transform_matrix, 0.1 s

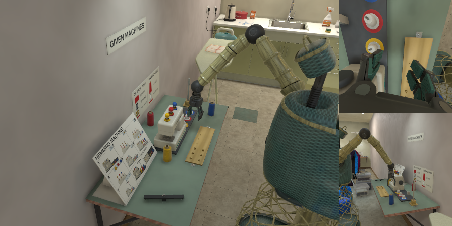R 732 -251 876, 1 -1 -100, -100 8 -1, 72. Base. Camera 96 1275 1933, 41 -74 -54, -87 -49 2
matrix: -0.077 -0.997 0.009 0.732 -0.997 0.077 -0.005 -0.251 0.004 -0.009 -1.000 0.876; gripper: 0.072
base: 0.000 0.000 0.000

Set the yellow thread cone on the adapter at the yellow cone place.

matrix: 0.080 -0.997 0.008 0.710 -0.997 -0.080 0.005 -0.201 -0.005 -0.008 -1.000 0.884
